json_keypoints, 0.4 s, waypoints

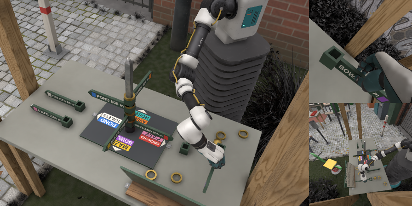R 535 -411 113, 11 7 -99, 65 75 13, 5, tips 19 43 123, 23 65 124, 4 63 128, -10 40 66, -21 39 59. Base. Camera 1030 -942 1187, -61 30 -73, 39 92 4
{"arm": {"points": [521.9, -419.7, 231.5, 526.7, -420.3, 111.0, 543.3, -401.3, 114.2], "thumb": [18.8, 43.5, 122.5], "index": [22.6, 65.1, 124.1], "middle": [3.8, 62.7, 128.2], "ring": [-9.7, 40.2, 65.7], "little": [-21.4, 38.9, 59.5]}, "base": [0.0, 0.0, 0.000]}

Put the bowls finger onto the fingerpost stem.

{"arm": {"points": [523.3, -423.0, 246.7, 529.9, -422.3, 126.5, 543.0, -407.4, 128.9], "thumb": [21.2, 69.8, 107.9], "index": [20.9, 50.0, 118.6], "middle": [4.4, 51.6, 123.9], "ring": [-9.8, 40.8, 65.5], "little": [-21.2, 38.9, 59.5]}, "base": [0.1, 0.1, 0.000]}
